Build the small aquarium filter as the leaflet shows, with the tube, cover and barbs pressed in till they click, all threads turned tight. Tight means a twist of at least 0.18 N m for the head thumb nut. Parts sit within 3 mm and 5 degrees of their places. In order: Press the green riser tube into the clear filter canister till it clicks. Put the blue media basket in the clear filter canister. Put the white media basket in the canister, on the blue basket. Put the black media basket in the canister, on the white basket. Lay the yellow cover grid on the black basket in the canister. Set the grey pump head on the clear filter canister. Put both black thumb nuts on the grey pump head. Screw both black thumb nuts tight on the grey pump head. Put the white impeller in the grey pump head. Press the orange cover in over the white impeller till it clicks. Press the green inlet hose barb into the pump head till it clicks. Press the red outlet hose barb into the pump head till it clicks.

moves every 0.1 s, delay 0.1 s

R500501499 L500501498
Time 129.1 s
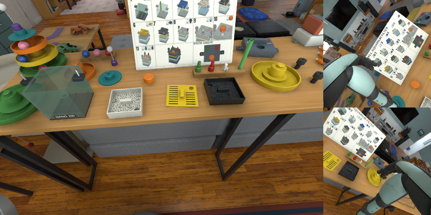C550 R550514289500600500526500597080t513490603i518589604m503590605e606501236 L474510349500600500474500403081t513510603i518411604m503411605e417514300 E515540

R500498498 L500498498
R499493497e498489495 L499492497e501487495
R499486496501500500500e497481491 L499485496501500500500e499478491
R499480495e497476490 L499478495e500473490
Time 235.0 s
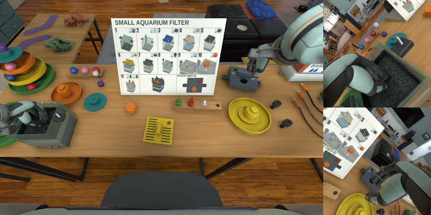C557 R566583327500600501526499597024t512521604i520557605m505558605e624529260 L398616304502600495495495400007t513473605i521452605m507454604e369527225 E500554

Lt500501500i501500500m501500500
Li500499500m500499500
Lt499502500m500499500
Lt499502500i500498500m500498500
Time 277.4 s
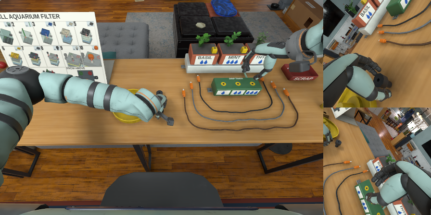C557 R566584328500600500455500589029t512519605i520561606m506560606e629533250 L498632323501600500470500405038t513485605i520435605m505435605e418571299 E500554

Rt500494500 Lt500495500i500505500m500505500
Lt500495500i500505500m500505500
Lt500495500i500505500m500505500
Lt500495500i500505500m500505500
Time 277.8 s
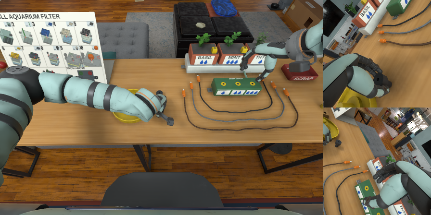C557 R566584328500600500455500589043t512511605i520568606m506568606e629533250 L498632323501600500470500405026t513479605i520441605m505441605e418571299 E500554

Lt500499499i500501500m500501500
Lt500493498i500502499m500502499
Lt501488496i499504498m500504498
Lt501485496i499506498m500506498
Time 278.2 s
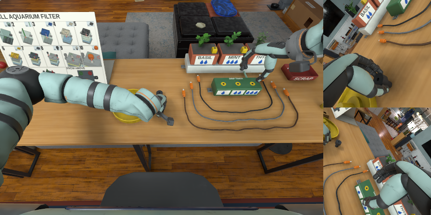C557 R566584328500600500455500589044t512511605i520568606m506568606e629533250 L498632324501600500470500405024t513478604i520442605m505442605e418571299 E500554

hold
L500500498t501487497i499507499
L500499498
L501493497
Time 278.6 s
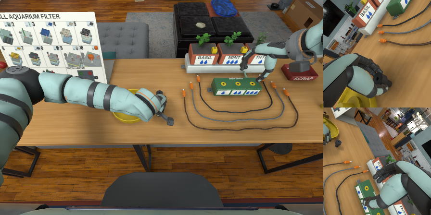C557 R566584328500600500455500589044t512511605i520568606m506568606e629533250 L498632324501600500470500405022t513477604i520442605m505442605e418571299 E500554

L501482497e501485504
R494500499 L499471498500499500500e500476505
R484500502 L497461498500497500500
R472501506 L493455498500494501500
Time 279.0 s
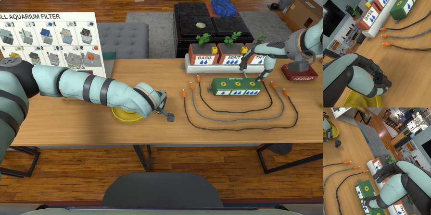C557 R564584328500600499455500589044t512511605i520568606m506568606e628533253 L498622324501600500471501404022t513477604i520442605m505442605e417562301 E500554

R462501509 L487453498499491501500
R456501510 L480455499499488500500
R452501510 L473458499500486500500
R451503509 L466462499500485501500
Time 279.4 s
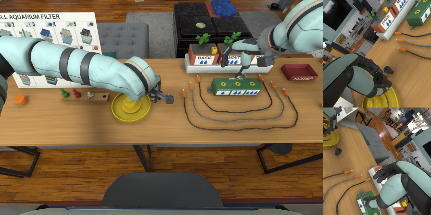C557 R547584333500600499455501589044t512511605i520568606m506568606e620536271 L491602324501600500485500401022t513477604i520442605m505442605e411544299 E500554

R452505509 L461468499500484501500
R452507510 L457474499500484500500
R453510509 L454479500499483500500
R454514509 L452483501499483501500
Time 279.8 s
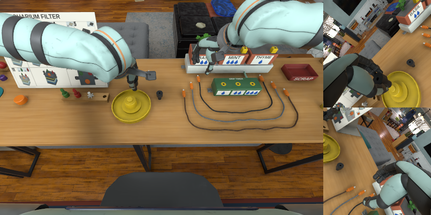C557 R526587338500600499455501589044t512511605i520568606m506568606e605539289 L473588325501600501509501400022t513477604i520442605m505442605e399532290 E500554

R456520509 L451487501500484501500
R460525508 L451491501500484501500
R464531507 L452494501499485501500
R471537505 L456496501500487501500
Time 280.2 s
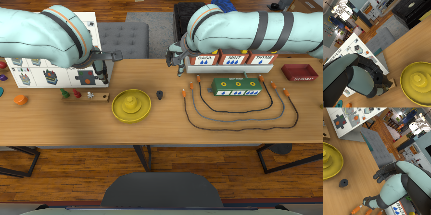C558 R507596343501600499455501589044t512511605i520568606m506568606e588547299 L451583326501600500533500406022t513477604i520442605m505442605e386529276 E500554

R479541503 L463498500500490501500
R488540502501499501500 L471499499500493501500
R495537500 L479500499500495500500
R500530498 L489500499500497500500
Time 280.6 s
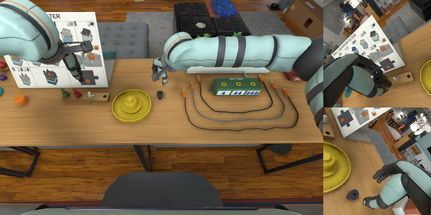C558 R498613346500600500454500589044t512511605i520568606m506568606e581559302 L435582327501600500546500411022t513477604i520442605m505442605e379529266 E500554

R502521497 L497499499
R502514498 L501499498
hold
R501502497
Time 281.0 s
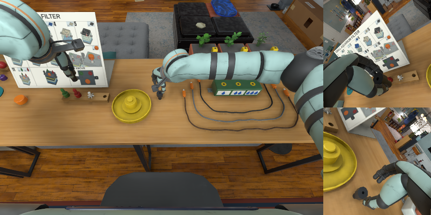C558 R497621346500600500454500589044t512511605i520568606m506568606e580563301 L432582327501600500547500412022t513477604i520442605m505442605e378529265 E500554

hold
hold
R502507497e492504502
R503515497
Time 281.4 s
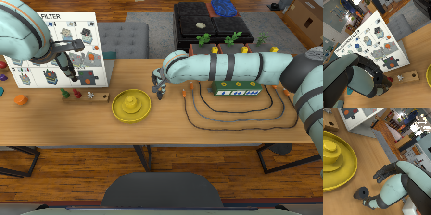C558 R498622346500600500454500589044t512511605i520568606m506568606e580563301 L433582327500600500547500412022t513477604i520442605m505442605e378529265 E500554

R502519498
R501520498
R501518497
R501513497
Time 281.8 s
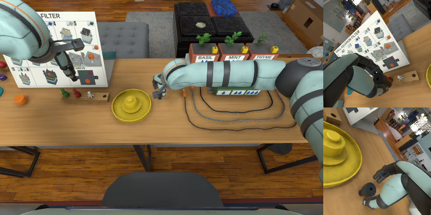C558 R498630346500600500454500589044t512511605i520568606m506568606e580568300 L433582327500600500547500412022t513477604i520442605m505442605e378529265 E500554

R501507496
hold
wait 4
R502500498
hold
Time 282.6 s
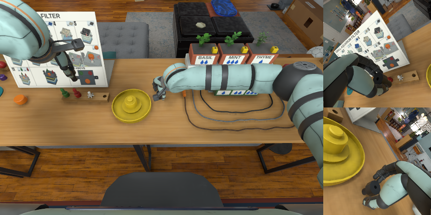C558 R498632346500600500454500589044t512511605i520568606m506568606e580569300 L433582327500600500547500412022t513477604i520442605m505442605e378529265 E500554

R502500497
hold
hold
Rt500504500i500497500m500496500 Lt502488497m499507497
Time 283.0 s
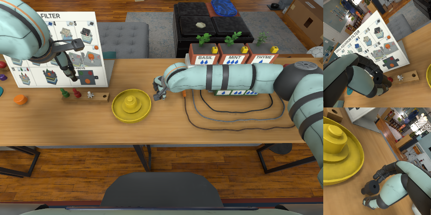C558 R498631346500600500454500589044t512511605i520568606m506568606e580569300 L433582327500600500547500412022t513477604i520442605m505442605e378529265 E500554

Rt500507500i500495500m500494500
Ri500495500
Rt500505500i500494500m500494500
Rt500504500i500494500m500494500
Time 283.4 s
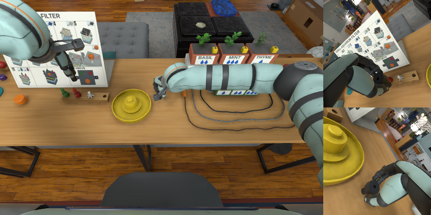C558 R498631346500600500454500589031t512518605i520562606m506561606e580569300 L433582327500600500547500412022t514477604i520442605m504443604e378529265 E500554

Rt500504500i500494500m500494500
Rt500505500i500494500m500494500
Rt500500499m500494500 Lt500488497m501505499
Rt500504499i500498499m500498499
